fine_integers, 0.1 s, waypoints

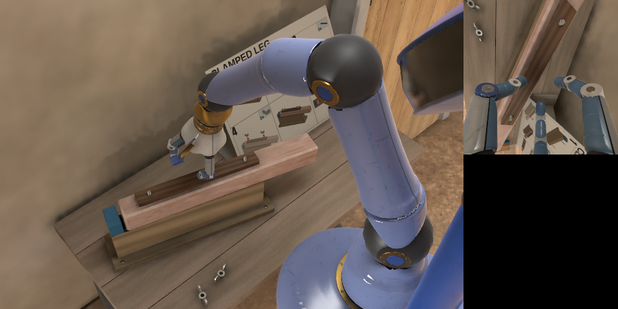R 505 61 227, 27 4 -96, 90 -35 24, 50, tips 0 -34 146, 28 17 146, -29 16 146. Base. Camera -107 540 1153, 47 -45 -76, -70 -71 -1
50502,6066,22669,24602,17086,3826,5047,0,-3359,14587,2827,1663,14580,-2895,1647,14611,0,0,0

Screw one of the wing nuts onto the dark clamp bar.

50533,6128,23112,24304,16918,4363,3637,0,-2647,14488,2022,1157,14405,-1995,1150,14435,14,27,0
